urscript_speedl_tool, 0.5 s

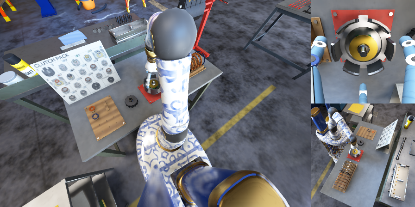R -17 554 494, 0 100 -2, -100 0 -7, 142, tips 0 -81 147, 70 41 147, -70 40 147. Base. Camera 689, 0 88 47, 100 0 0

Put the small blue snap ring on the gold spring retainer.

speedl(in_tool([0.020, 0.036, -0.041, 0.02, 0.00, -0.06]), a=5)
rq_move(33)
set_thumb([0.000, 0.030, 0.001])
set_index([-0.021, -0.013, 0.000])
set_middle([0.021, -0.012, 0.000])
set_base([0.000, 0.000, 0.000])
